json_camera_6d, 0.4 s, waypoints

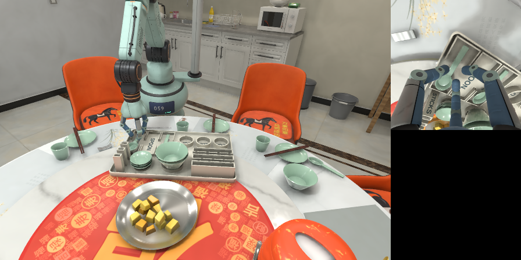R -231 15 869, -2 85 53, 100 5 -4, 27, tips 0 -23 147, 18 11 147, -18 11 146. Base. Camera 569, 2 -84 -54
{"arm": {"position": [-0.231, 0.015, 0.869], "rotation": [0.056, -0.528, 0.847, 0.998, 0.049, -0.035], "gripper": 0.027, "thumb": [0.000, -0.023, 0.147], "index": [0.018, 0.011, 0.147], "middle": [-0.018, 0.011, 0.146]}, "base": [0.000, 0.000, 0.000]}

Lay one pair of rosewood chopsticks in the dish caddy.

{"arm": {"position": [-0.231, -0.002, 0.858], "rotation": [0.056, -0.529, 0.847, 0.998, 0.050, -0.035], "gripper": 0.028, "thumb": [0.000, -0.022, 0.147], "index": [0.018, 0.011, 0.147], "middle": [-0.018, 0.011, 0.147]}, "base": [0.000, 0.000, 0.000]}
